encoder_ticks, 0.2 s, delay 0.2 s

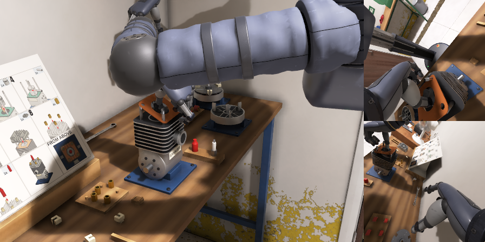R joints 106 57 -111 75 130 -61 -54, 600 -327 1092, 0 0 -100, 48 88 0, 96, tips 15 -12 123, 24 104 125, 7 106 125, -10 40 66, -21 39 59. L joints 79 14 -90 88 107 -92 -133, 429 -19 972, 12 -32 -94, 91 -34 23, 23, tips 17 -21 106, 16 -74 108, 6 -43 74, -10 -40 66, -22 -39 60. Torso joints 756. Base. Camera 176 841 1380, 24 -88 -42, -97 -25 -1
3259,2694,782,2900,3523,1356,1432,96,15,-12,123,24,104,125,7,106,125,-10,40,66,-21,39,59,2951,2211,1028,3047,3260,1003,531,23,17,-21,106,16,-74,108,6,-43,74,-10,-40,66,-22,-39,60,756,0,0,2048

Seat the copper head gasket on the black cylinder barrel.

3259,2694,782,2901,3523,1356,1432,96,15,-12,123,24,105,124,7,106,125,-10,40,66,-21,39,59,2936,2214,1021,3050,3247,1014,528,23,17,-21,106,16,-74,108,6,-44,74,-10,-40,65,-21,-39,60,756,0,0,2048
